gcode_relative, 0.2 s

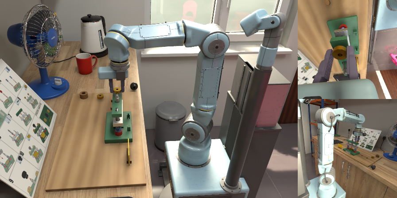R 386 34 156, 0 0 -100, -100 -6 0, 29. Base. Camera 358 889 664, -8 -84 -54, -100 8 1

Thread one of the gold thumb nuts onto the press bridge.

G91 G1 X0.6 Y4.5 Z-1.0 A0.2 B-0.1 C-20.3 S19.1
